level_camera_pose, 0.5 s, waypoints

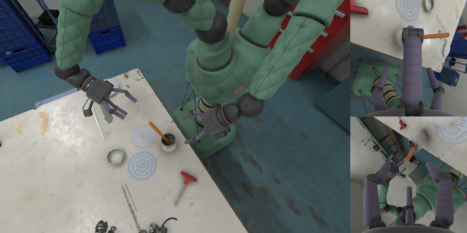R -175 536 331, 79 48 -38, -43 88 21, 80. L 61 584 263, -68 73 -3, -73 -68 -3, 102. Camera 1490, 1 87 49, 100 -1 0
R456634333579548462457588521080 L515646316432573497427432497102

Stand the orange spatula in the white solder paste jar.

done
